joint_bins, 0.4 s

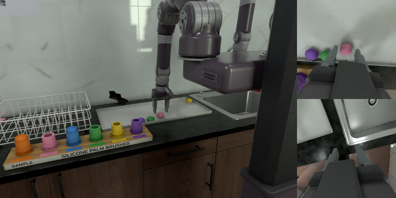R joints 6 15 42 119 3 -4 -2, 333 -217 199, 12 -2 -99, -10 -99 0, 56. L joints -6 50 48 71 -9 2 9, 454 148 46, 15 -1 -99, -10 -99 -1, 56. Torso joints 917. Base. Camera -492 554 451, 89 -32 -31, -34 -94 -2

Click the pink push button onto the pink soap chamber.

128 128 128 128 128 128 128 151 128 136 132 115 124 128 132 151 128 128 128 128
